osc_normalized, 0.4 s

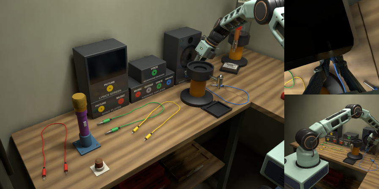R 704 -181 57, 31 32 -89, 0 -94 -34, 13. Base. Camera -99 719 671, 68 -50 -53, -59 -81 -1

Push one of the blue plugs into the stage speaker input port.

[0.001, -0.004, -0.001, -0.006, -0.003, -0.003, 0.63, 0.000, 0.000, 0.000]
